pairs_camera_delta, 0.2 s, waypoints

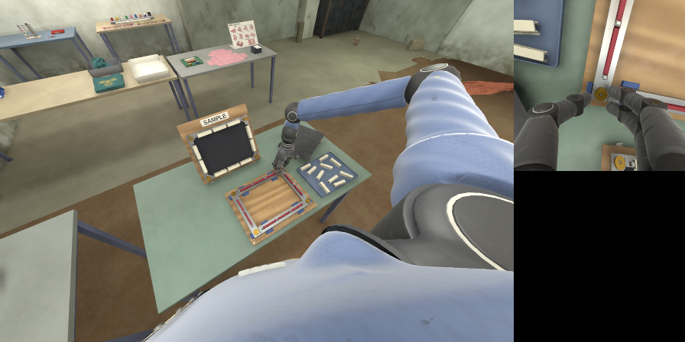R 152 -28 1028, -3 61 79, -77 49 -41, 24, tips 0 -24 176, 15 22 178, -15 23 178. Base. Camera 872, 0 -60 -80

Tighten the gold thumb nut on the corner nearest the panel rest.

position x=+2 y=+7 z=+8 grip=+1 thumb thumb_x=+0 thumb_y=+0 thumb_z=+0 index index_x=+0 index_y=+0 index_z=+0 middle middle_x=+0 middle_y=+0 middle_z=+0 | base forward=+0 left=+0 turn_left=+0.0
